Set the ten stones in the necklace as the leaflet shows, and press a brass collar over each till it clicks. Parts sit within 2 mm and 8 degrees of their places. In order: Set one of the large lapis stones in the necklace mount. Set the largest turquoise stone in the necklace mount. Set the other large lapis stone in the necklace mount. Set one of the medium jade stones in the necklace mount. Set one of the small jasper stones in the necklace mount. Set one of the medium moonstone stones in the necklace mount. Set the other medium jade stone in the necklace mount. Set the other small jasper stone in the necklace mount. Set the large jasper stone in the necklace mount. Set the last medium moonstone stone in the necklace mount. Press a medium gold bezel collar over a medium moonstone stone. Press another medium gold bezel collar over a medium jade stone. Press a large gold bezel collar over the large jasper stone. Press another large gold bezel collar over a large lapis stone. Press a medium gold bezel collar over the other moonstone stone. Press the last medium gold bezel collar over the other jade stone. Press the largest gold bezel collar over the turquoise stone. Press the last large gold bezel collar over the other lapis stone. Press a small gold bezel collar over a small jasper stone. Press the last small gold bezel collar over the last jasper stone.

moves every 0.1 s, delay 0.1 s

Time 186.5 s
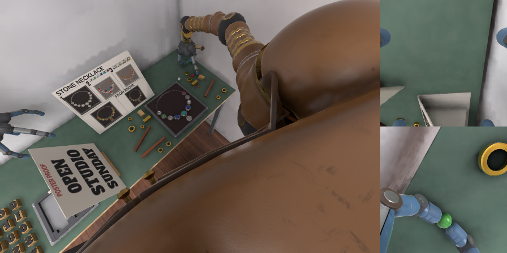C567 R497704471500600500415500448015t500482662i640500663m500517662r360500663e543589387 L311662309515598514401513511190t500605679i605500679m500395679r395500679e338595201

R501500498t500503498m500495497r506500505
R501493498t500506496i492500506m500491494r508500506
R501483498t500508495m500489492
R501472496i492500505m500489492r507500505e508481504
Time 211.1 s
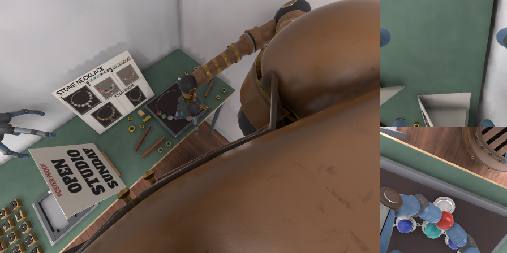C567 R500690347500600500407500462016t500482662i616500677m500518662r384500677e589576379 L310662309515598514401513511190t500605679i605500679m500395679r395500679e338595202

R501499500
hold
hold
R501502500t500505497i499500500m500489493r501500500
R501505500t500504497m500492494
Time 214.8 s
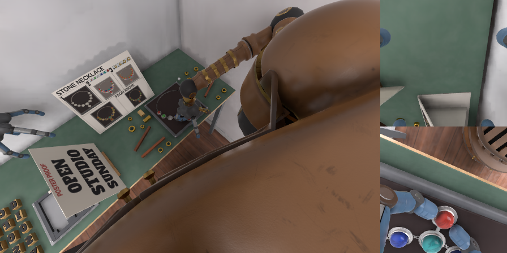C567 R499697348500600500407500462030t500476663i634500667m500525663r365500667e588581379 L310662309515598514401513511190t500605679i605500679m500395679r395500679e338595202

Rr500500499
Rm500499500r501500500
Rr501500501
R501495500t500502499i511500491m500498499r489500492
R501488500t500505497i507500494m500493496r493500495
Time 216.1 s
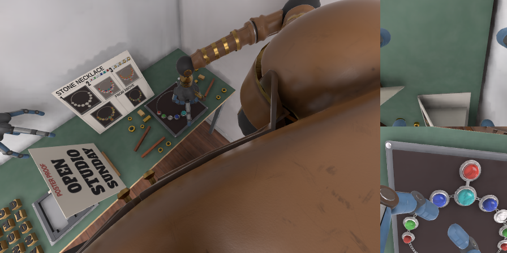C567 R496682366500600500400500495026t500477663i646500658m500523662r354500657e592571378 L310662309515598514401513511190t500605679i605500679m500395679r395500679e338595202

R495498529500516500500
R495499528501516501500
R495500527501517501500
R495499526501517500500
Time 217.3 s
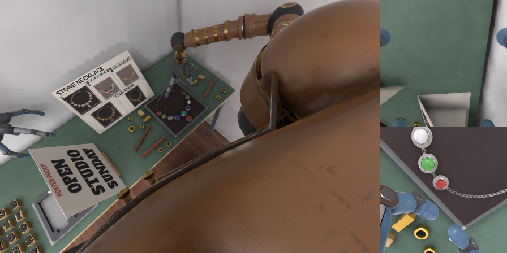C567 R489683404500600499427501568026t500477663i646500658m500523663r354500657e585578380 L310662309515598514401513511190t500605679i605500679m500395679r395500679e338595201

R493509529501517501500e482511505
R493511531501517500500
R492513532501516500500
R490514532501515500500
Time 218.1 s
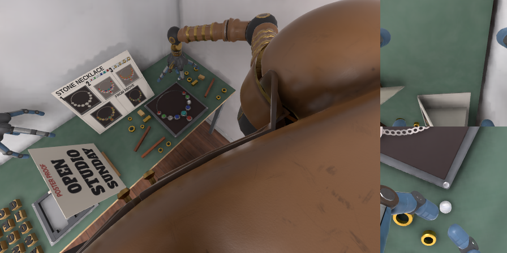C567 R482694429500600499462501592026t500477663i646500658m500523663r354500657e570588383 L311662309515598514401513511190t500605679i605500679m500395679r395500679e338595201

hold
hold
hold
R500505500
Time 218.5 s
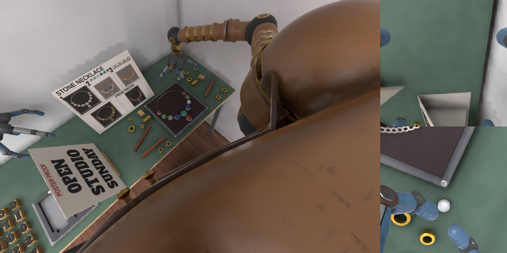C567 R482694430500600500462500593026t500477663i646500658m500523663r354500657e570588383 L311661309515598514401513511190t500605679i605500679m500395679r395500679e338595201

R500512500
R501515499
R501515499
R501513499
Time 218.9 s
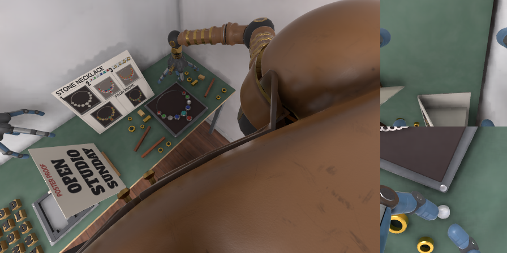C567 R482698430500600500462500592026t500477663i646500658m500523663r354500657e569591383 L311662309515598514401513511190t500605679i605500679m500395679r395500679e338595201

R501511498
R501508499e492503501
R501504500
R501502500
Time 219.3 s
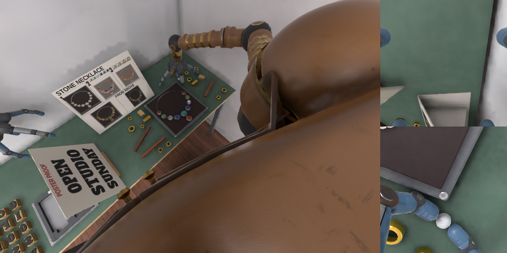C567 R482704430500600500462500592025t500477662i646500658m500522662r354500657e567594382 L311662309515598514401513511190t500605679i605500679m500395679r395500679e338595201

R501502499500500500500
Rt500502501m500498501
Rt500504501m500496501
hold
Rt500504501m500496501
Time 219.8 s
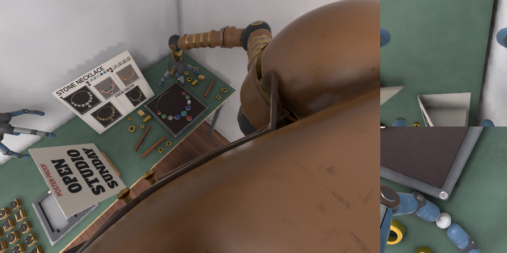C567 R482704430500600500462500592021t500480662i646500658m500520662r354500657e567594383 L311662309515598514401513511190t500605679i605500679m500395679r395500679e338595202

Rt500504501m500496501
Rt500499500m500499500
Rt500501498i497500503m500497497r504500504
Ri493500506m500496497r507500506
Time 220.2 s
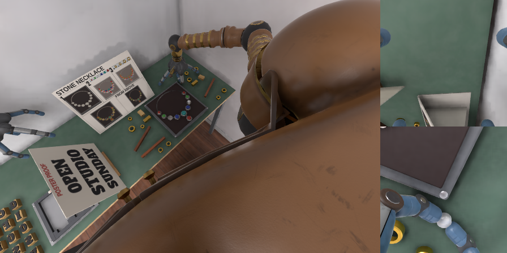C567 R482704430500600500462500592015t500483663i646500658m500518663r354500657e567594383 L311662309515598514401513511190t500605679i605500679m500395679r395500679e338595202

Rt500503499i493500506r508500506
Rt500502500i492500506r508500506
Ri492500506r508500506
hold
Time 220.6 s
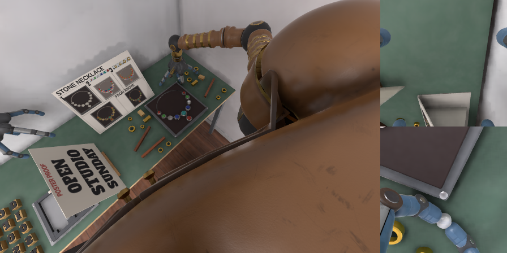C567 R482704430500600500462500592015t500483662i639500663m500518662r361500663e567594383 L311662309515598514401513511190t500605679i605500679m500395679r395500679e338595202

Rt500502499i492500506r508500506
R500500499t500503498m500495497
R500494499t500506496m500490494
R501485499t500508495i492500506m500488492r508500505
R501471499i493500505r508500505
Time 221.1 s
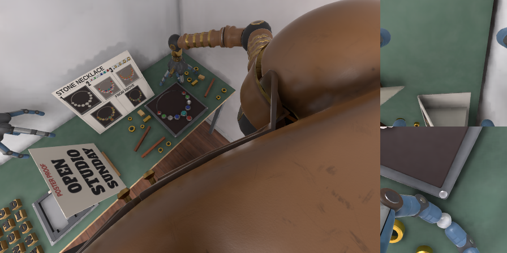C567 R482703430500600500462500592014t500483662i635500667m500517662r366500667e567593383 L311662309515598514401513511190t500605679i605500679m500395679r395500679e338595201

R501460498t500508495m500488492r508500505e504479505
R501458492500503500500i499500500r508500505e506477504
R500463483500505500500m500487491r509500505e508480502
R500473470499507500500i499500501
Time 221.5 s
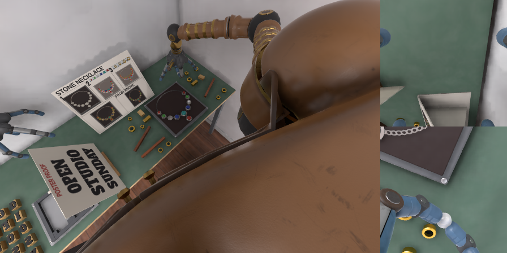C567 R482687428500600501464499593014t500484662i628500672m500517662r376500673e572584384 L311661309515598514401513511190t500605679i605500679m500395679r395500679e338595201

R499483459499510500500i494500503
R498491452499511500500i495500503r503500501
R497496449499512500500e504503498
R495499448499513500500t500508494i497500501r502500501e500504499
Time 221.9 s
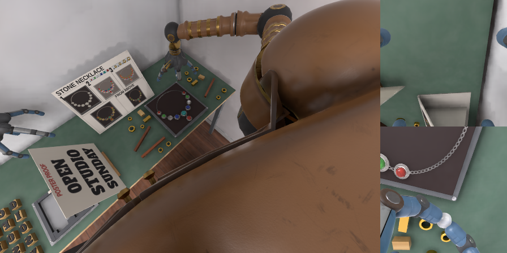C567 R481679412500600501477499597013t500484662i624500674m500517662r382500676e579581382 L311662309515598514402513511190t500605679i605500679m500395679r395500679e338595201

R493500448499514500500
R492503448499514500500
R492507449499514500500i496500502r501500500
R492510450499513500500e489519499
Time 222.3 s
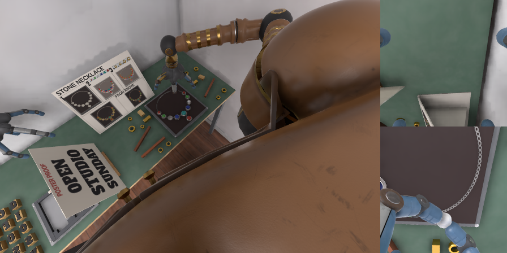C567 R478679389500600501499499600013t500484662i621500675m500517662r384500677e580585381 L311662309515598514402513511190t500605679i605500679m500395679r395500679e338595202

R492512451499513499500i496500502e486519500
R492513451499512500500e485521499
R493514451499511500500e485525497
R493512455500509500500
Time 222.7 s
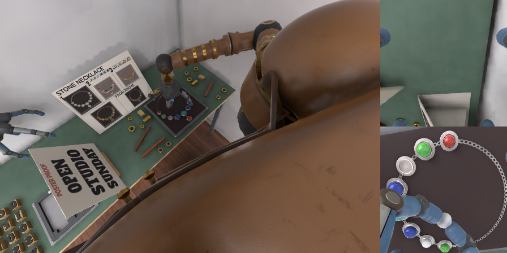C567 R474684370500600500517500599013t500484662i617500677m500517662r385500677e575593380 L311662309515598514401513511190t500605679i605500679m500395679r395500679e338595202

R494509461500507500500
R496507471499504500500
R498504482499502500500
R499501492
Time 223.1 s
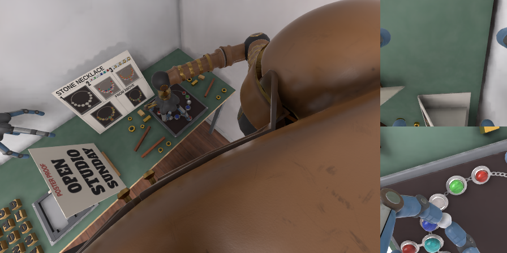C567 R471689350500600500530500595013t500484662i616500677m500517662r385500677e570603379 L311662309515598514401513511190t500605679i605500679m500395679r395500679e338595202

R500500497
hold
hold
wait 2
R502500500
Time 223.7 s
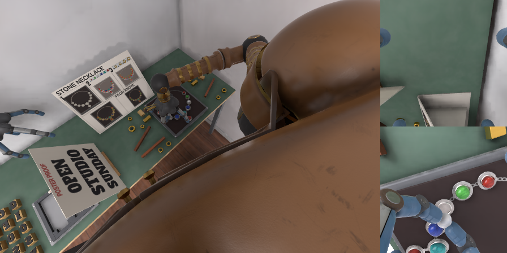C567 R470689348500600499531501595013t500484662i616500677m500517662r385500677e569604379 L311662309515598514401513511190t500605679i605500679m500395679r395500679e338595202

hold
hold
hold
R501502500t500506496i499500500m500490494
R502504500t500504497m500492495
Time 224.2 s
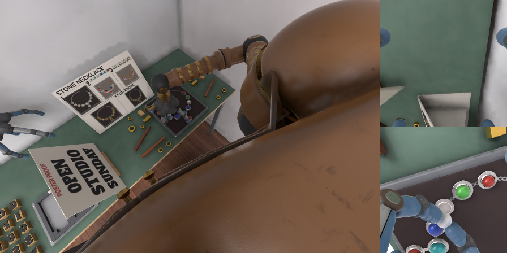C567 R470690348500600499531501595014t500484662i616500677m500517662r385500677e569604378 L311662309515598514402513511190t500605679i605500679m500395679r395500679e338595202

R502505500t500503498m500494496
R501505500m500495497e498500501
R501505500501500500500t500502499i502500499m500496498r498500499
R502505500i505500498m500497498r495500498
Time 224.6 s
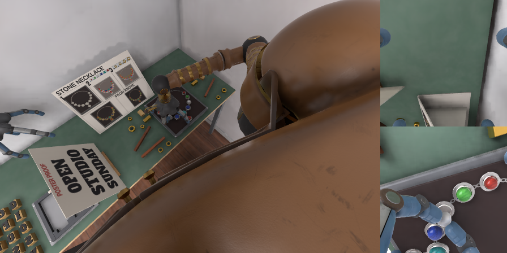C567 R470692348500600499531500595013t500484662i615500677m500517662r385500677e569605378 L311662309515598514401513511190t500605679i605500679m500395679r395500679e338595202

R501505500i507500497r493500497
R501505500t500501499i508500496r492500496
R501503499i507500496m500498499r493500496
R501502499i507500496r493500496
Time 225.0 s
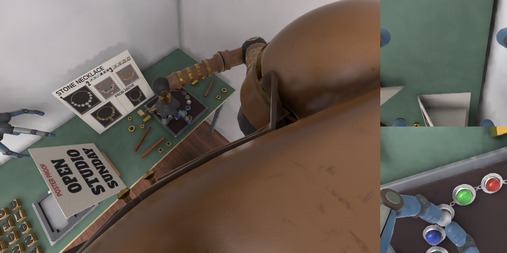C567 R470695348500600500531500595013t500483662i623500674m500516662r377500674e569606378 L311661309515598514401513511190t500605679i605500679m500395679r395500679e338595202

Rt500502499i506500497r494500497
Ri505500497r495500497
hold
Ri502500498r498500498
hold
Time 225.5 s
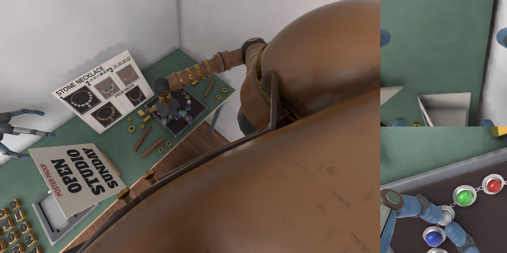C567 R470695348500600500531500595013t500484662i631500669m500517663r369500669e569606378 L311662309515598514402513511190t500605679i605500679m500395679r395500679e338595202

R501500500i502500498r498500499
R501501500i502500499r497500499
R502502499i503500499r498500499
R502503499i502500499r499500499
R501502500i501500499r498500498
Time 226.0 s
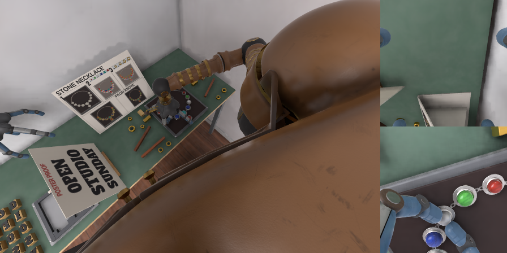C567 R471696348500600500531500595013t500484662i634500667m500517663r366500667e569606378 L311662309515598514402513511190t500605679i605500679m500395679r395500679e338595202

R501502500t500501499m499499499r499500499
Rt500501500i501500500m500499500
Rt500499500m500501500r501500501
Rt500498500r501500501
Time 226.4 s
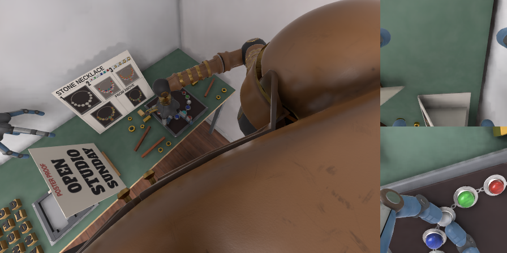C567 R470696348500600500531500595013t500484662i636500666m500517662r365500666e569607378 L311662309515598514401513511190t500605679i605500679m500395679r395500679e338595202

Rt500497500m500503500
Rt500497501m500504501
Rt500496501m500505501
Rt500496501i500500499
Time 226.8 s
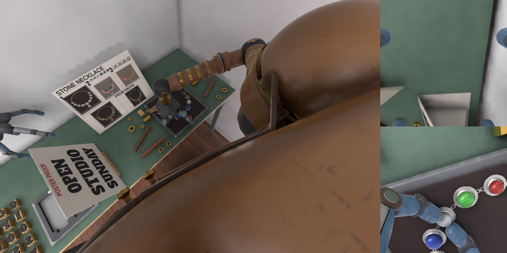C567 R470696348500600500531500595016t500482661i635500667m500518661r366500667e569607377 L311662309515598514402513511190t500605679i605500679m500395679r395500679e338595202

Ri502500499r499500499
Ri505500496r494500495
Ri509500493r491500493
Ri508500494r491500493
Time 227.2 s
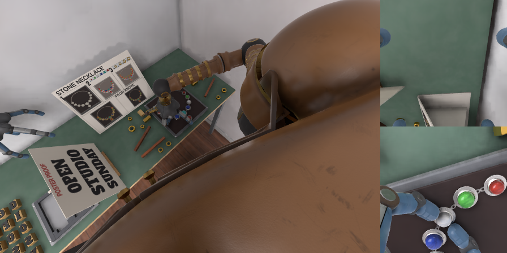C567 R471697348500600500531500595024t500478662i636500666m500522663r364500666e569607377 L311662309515598514402513511190t500605679i605500679m500395679r395500679e338595202

Ri506500494r494500495
R501498500t500497500m500503500
R501492500t500495500i504500496m500505500r498500498
R502484500i503500497
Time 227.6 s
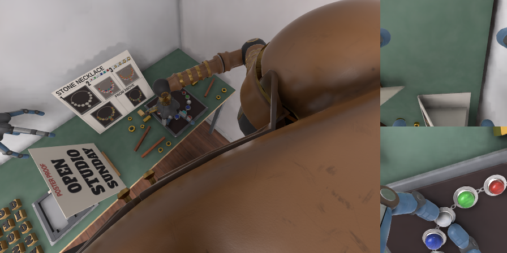C567 R471696348500600500531500595026t500477662i641500662m500523663r355500659e569607377 L311661309515598514402513511190t500605679i605500679m500395679r395500679e338595202

R506475503500495500500i503500497e504481507
R511470508500489500500e509472509
R518474516500486500500i503500497e518470506
R524482521499484500500i503500497e525470502
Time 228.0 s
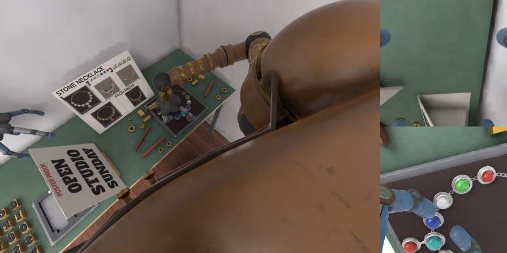C567 R473686350500600500523500597034t500473662i639500664m500527663r354500657e572599380 L311662309515598514402513511190t500605679i605500679m500395679r395500679e338595202

R526489522499483500500e526473499
R526494522500484500500i505500496e523477497
R524497520500484500500e520479497
R522498520500483500500i506500495
